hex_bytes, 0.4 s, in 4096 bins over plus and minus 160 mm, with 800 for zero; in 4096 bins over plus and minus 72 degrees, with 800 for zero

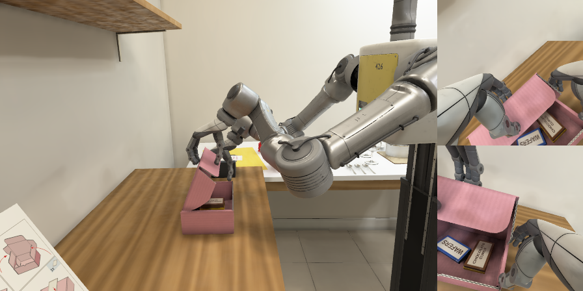R -23 400 1082, -3 94 -35, -98 4 20, 69, tips 12 8 133, 25 93 135, 6 93 135, -11 94 131. L -52 293 965, -6 100 1, 97 6 -21, 50, tips 13 -18 134, 25 -84 136, 6 -84 136, -12 -84 132. Base. Camera 489, -1 25 97, 100 5 0

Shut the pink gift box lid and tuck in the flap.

8027FC7FE8008008005BD8008008008008008008008008008008008008409B8A3A9A18047FA858800800800800800800800800800800800800800800800
